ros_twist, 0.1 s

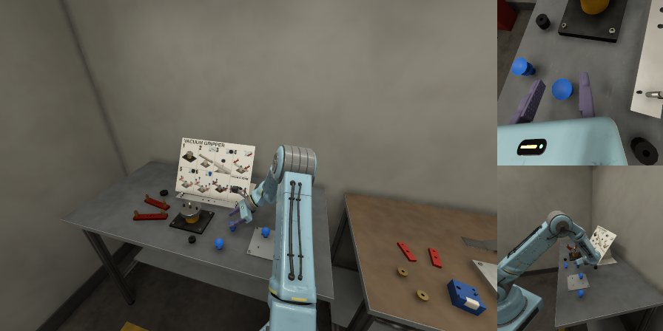R 548 -199 58, 42 71 -56, 86 -51 -1, 57. Base. Camera 10 128 664, 68 -54 -50, -62 -79 0

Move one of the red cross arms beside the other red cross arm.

twist: {linear: {x: 0.221, y: 0.051, z: 0.119}, angular: {x: 0.00, y: 0.00, z: 0.00}}
gripper: {position: 0.048}
cmd_vel: {linear: {x: 0.000, y: 0.000}, angular: {z: 0.00}}
